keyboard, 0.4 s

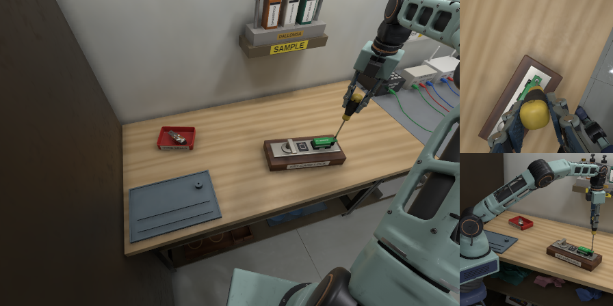R 406 468 588, 1 100 3, 80 1 -60, 31. Base. Head 12 51. Camera 734, 0 78 63, 100 0 0

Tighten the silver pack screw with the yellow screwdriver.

> a1 w4 e48 x31
